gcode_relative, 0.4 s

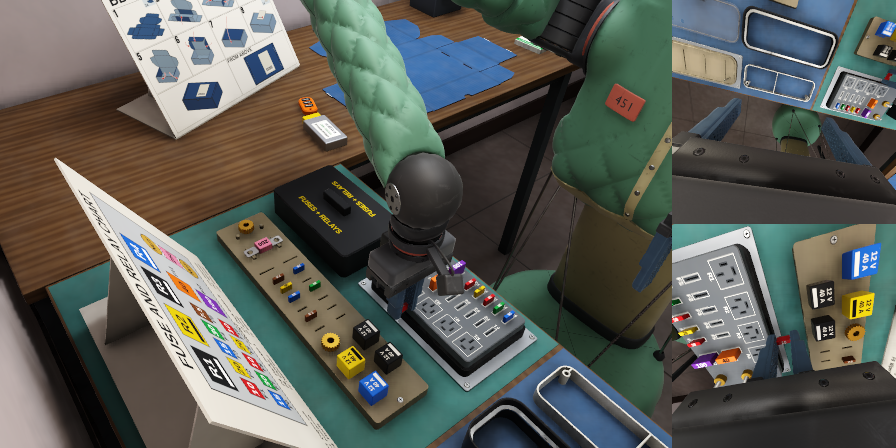R 693 -11 64, 0 -1 -100, 100 -2 0, 18. L 615 283 279, 0 0 -100, 0 -100 0, 110. Camera 1098 324 686, -47 -57 -68, -79 61 3

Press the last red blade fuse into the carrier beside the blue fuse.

T1 G91 G1 X-66.3 Y73.8 Z-0.2 A0.0 B0.0 C0.0 S9.7
T2 G91 G1 X-0.1 Y-0.2 Z0.1
